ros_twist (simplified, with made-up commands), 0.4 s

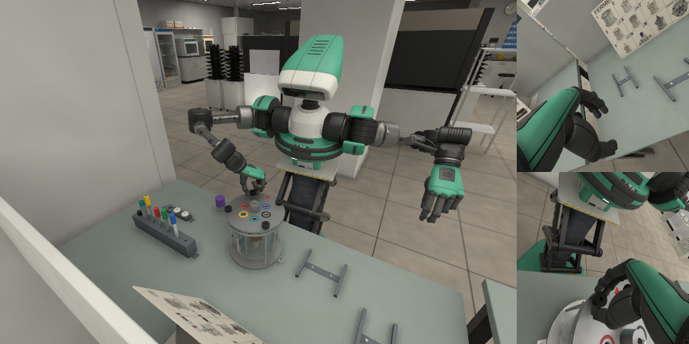R 397 -93 201, 1 1 -100, -82 57 0, 20, tips 15 27 124, 24 61 125, 7 62 126, -10 40 66, -21 39 60. L 340 441 263, 0 -1 -100, -100 -1 0, 46, tips 15 -16 124, 24 -77 125, 6 -77 125, -10 -40 66, -22 -39 60. Base. Camera 1019 253 703, -76 -40 -51, -46 89 -1

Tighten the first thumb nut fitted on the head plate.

right_twist: {linear: {x: 0.000, y: 0.000, z: 0.000}, angular: {x: 0.00, y: 0.00, z: 0.00}}
right_gripper: {position: 0.001}
right_thumb: {thumb_x: 0.010, thumb_y: 0.087, thumb_z: -0.036}
right_index: {index_x: -0.005, index_y: -0.036, index_z: -0.014}
right_middle: {middle_x: -0.003, middle_y: -0.034, middle_z: -0.017}
right_ring: {ring_x: 0.000, ring_y: 0.000, ring_z: -0.007}
right_little: {little_x: 0.001, little_y: 0.002, little_z: -0.006}
left_twist: {linear: {x: 0.000, y: 0.000, z: 0.000}, angular: {x: 0.00, y: 0.00, z: 0.00}}
left_gripper: {position: 0.046}
left_thumb: {thumb_x: 0.000, thumb_y: 0.000, thumb_z: 0.000}
left_index: {index_x: 0.000, index_y: 0.000, index_z: 0.000}
left_middle: {middle_x: 0.000, middle_y: 0.000, middle_z: 0.000}
left_ring: {ring_x: 0.000, ring_y: 0.000, ring_z: 0.000}
left_little: {little_x: 0.000, little_y: 0.000, little_z: 0.000}
cmd_vel: {linear: {x: 0.000, y: 0.000}, angular: {z: 0.000}}
